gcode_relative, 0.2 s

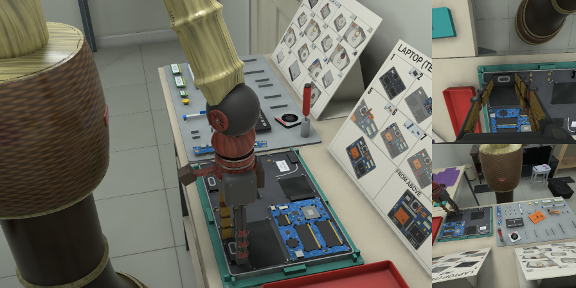R 458 -380 896, 0 0 -100, -9 100 0, 55. Camera 384 -1005 1539, 6 82 -56, 99 -10 -5

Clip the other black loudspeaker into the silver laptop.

G91 G1 X-0.8 Y-0.5 Z-3.0 A0.0 B0.0 C0.0 S49.0
